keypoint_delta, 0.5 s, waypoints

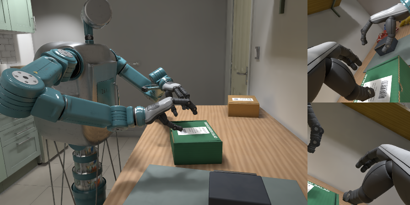R 97 220 739, 82 55 18, 57 -81 -13, 61, tips 15 8 124, 21 84 125, 4 84 125. L 94 224 881, 25 85 -47, -40 53 75, 57, tips 16 -10 124, 21 -83 125, 4 -83 125. Base. Camera 1230, -1 21 98, 100 4 0

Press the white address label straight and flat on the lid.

R500458430498504500502496500t500500500i500500500m500500500 L492461585497504505503500499t500501500i500499500m500499500 B500499500
